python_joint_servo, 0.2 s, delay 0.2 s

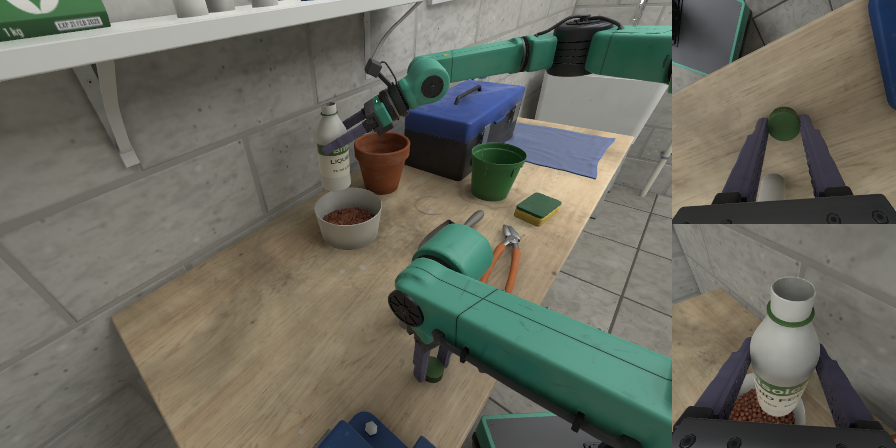R joints 73 81 -77 81 -96 24 5, 623 -425 228, 88 -4 -47, -4 -100 0, 63. L joints 69 7 -82 53 -110 82 162, 482 -27 16, 0 0 -100, 90 43 0, 34. Torso joints 838. Camera 594 224 500, 4 -79 -61, -100 1 -8
right.servo_j([1.272, 1.417, -1.349, 1.412, -1.679, 0.411, 0.085])
right.gripper.move(0.063)
left.servo_j([1.208, 0.115, -1.425, 0.926, -1.926, 1.433, 2.830])
left.gripper.move(0.034)
torso.move(0.838)

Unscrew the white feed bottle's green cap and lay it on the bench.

right.servo_j([1.404, 1.146, -1.415, 0.992, -1.957, 0.487, 0.378])
right.gripper.move(0.057)
left.servo_j([1.207, 0.118, -1.425, 0.932, -1.926, 1.434, 2.832])
left.gripper.move(0.000)
